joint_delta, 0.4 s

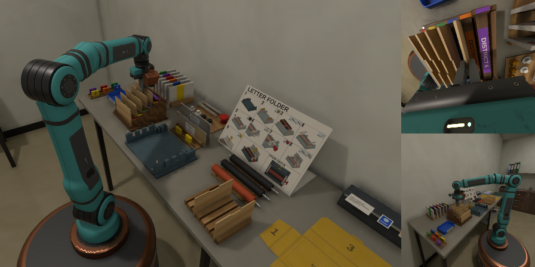R joints -30 -8 109 0 79 125, 504 255 153, 0 0 -100, 100 -8 0, 8. Camera -162 -809 802, 58 56 -59, 72 -69 6

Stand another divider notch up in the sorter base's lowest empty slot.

R502497483500520495501
